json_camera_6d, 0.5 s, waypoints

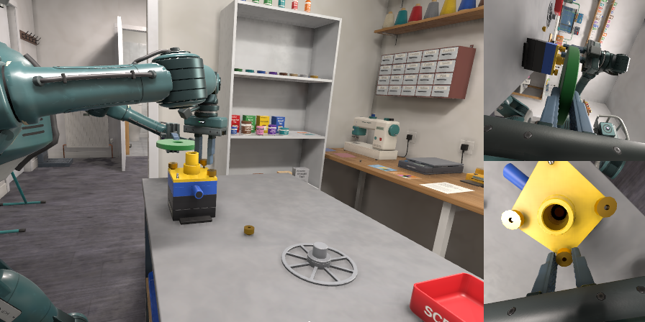R -105 -5 834, -6 97 22, -94 -13 30, 24. L -232 -68 1049, 34 22 -91, 7 -97 -21, 16. Base. Camera 323, 6 -97 -22
{"right": {"position": [-0.105, -0.005, 0.834], "rotation": [-0.326, 0.186, -0.927, -0.943, -0.131, 0.305], "gripper": 0.024}, "left": {"position": [-0.232, -0.068, 1.049], "rotation": [0.937, -0.009, 0.350, 0.070, -0.975, -0.213], "gripper": 0.016}, "base": [0.000, 0.000, 0.000]}

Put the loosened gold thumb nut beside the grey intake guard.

{"right": {"position": [-0.094, -0.019, 0.820], "rotation": [-0.485, 0.161, -0.860, -0.872, -0.162, 0.461], "gripper": 0.000}, "left": {"position": [-0.232, -0.068, 1.049], "rotation": [0.936, -0.008, 0.351, 0.070, -0.975, -0.211], "gripper": 0.013}, "base": [0.000, 0.000, 0.000]}
